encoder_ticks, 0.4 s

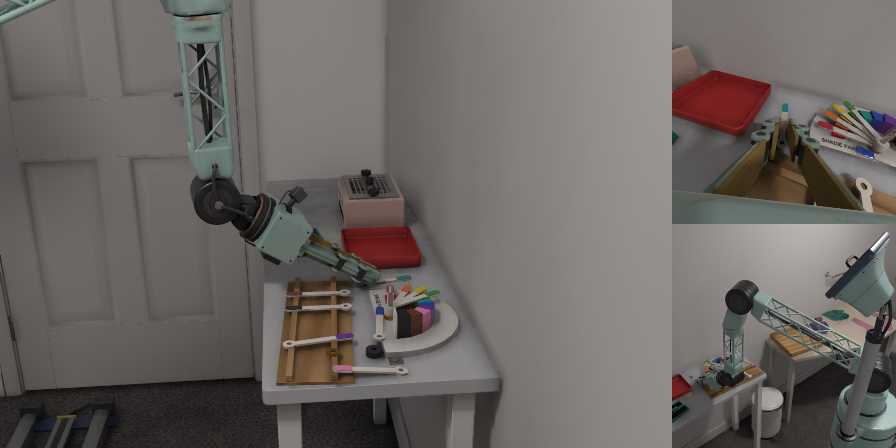R joints -31 65 114 20 -55 0, 874 392 26, 81 16 -56, 19 -98 0, 17. Torso joints 220. Base. Camera 723 -995 649, 6 93 -35, 100 -8 -2
1699,2784,3346,2273,1423,2046,17,220,0,0,2048

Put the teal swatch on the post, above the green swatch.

1699,2784,3346,2273,1423,2046,9,220,0,0,2048
